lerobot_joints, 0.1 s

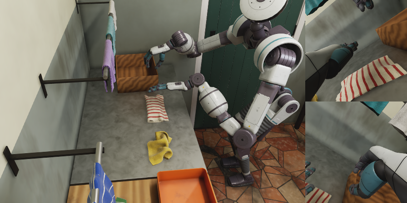R joints 72 36 -37 126 20 -93 49, 729 -133 1045, 31 0 -95, 95 0 31, 36, tips 22 30 153, 30 86 155, 6 86 155. L joints 46 23 -44 127 -19 -81 49, 659 21 877, 46 1 -89, -89 -1 -46, 35, tips 72 -128 92, 37 -177 120, 6 -189 125. Torso joints 438. Base. Camera 867 1406 1913, -7 -79 -60, -100 9 -1
{"right_j1.pos": 71.5, "right_j2.pos": 36.3, "right_j3.pos": -37.5, "right_j4.pos": 126.2, "right_j5.pos": 20.3, "right_j6.pos": -93.4, "right_j7.pos": 48.6, "right_grip.pos": 30, "right_thumb_x.pos": 21.5, "right_thumb_y.pos": 29.6, "right_thumb_z.pos": 153.4, "right_index_x.pos": 29.6, "right_index_y.pos": 86.2, "right_index_z.pos": 154.8, "right_middle_x.pos": 5.7, "right_middle_y.pos": 86.1, "right_middle_z.pos": 154.5, "left_j1.pos": 46.0, "left_j2.pos": 22.5, "left_j3.pos": -44.4, "left_j4.pos": 127.4, "left_j5.pos": -18.9, "left_j6.pos": -81.2, "left_j7.pos": 49.1, "left_grip.pos": 29, "left_thumb_x.pos": 72.2, "left_thumb_y.pos": -128.0, "left_thumb_z.pos": 91.8, "left_index_x.pos": 37.2, "left_index_y.pos": -176.8, "left_index_z.pos": 119.8, "left_middle_x.pos": 6.2, "left_middle_y.pos": -189.4, "left_middle_z.pos": 125.5, "t1.pos": 437.9, "forward.pos": 0.0, "left.pos": 0.0, "turn_left.pos": 0.0}

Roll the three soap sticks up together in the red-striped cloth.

{"right_j1.pos": 71.7, "right_j2.pos": 36.3, "right_j3.pos": -37.5, "right_j4.pos": 126.2, "right_j5.pos": 20.3, "right_j6.pos": -93.6, "right_j7.pos": 48.6, "right_grip.pos": 30, "right_thumb_x.pos": 21.5, "right_thumb_y.pos": 29.7, "right_thumb_z.pos": 153.4, "right_index_x.pos": 30.1, "right_index_y.pos": 86.6, "right_index_z.pos": 155.0, "right_middle_x.pos": 5.7, "right_middle_y.pos": 86.1, "right_middle_z.pos": 154.5, "left_j1.pos": 44.5, "left_j2.pos": 23.2, "left_j3.pos": -45.4, "left_j4.pos": 124.7, "left_j5.pos": -21.4, "left_j6.pos": -76.8, "left_j7.pos": 51.8, "left_grip.pos": 29, "left_thumb_x.pos": 72.2, "left_thumb_y.pos": -127.9, "left_thumb_z.pos": 91.8, "left_index_x.pos": 37.1, "left_index_y.pos": -176.8, "left_index_z.pos": 119.7, "left_middle_x.pos": 6.0, "left_middle_y.pos": -189.5, "left_middle_z.pos": 125.4, "t1.pos": 437.0, "forward.pos": 0.2, "left.pos": -0.2, "turn_left.pos": 0.0}
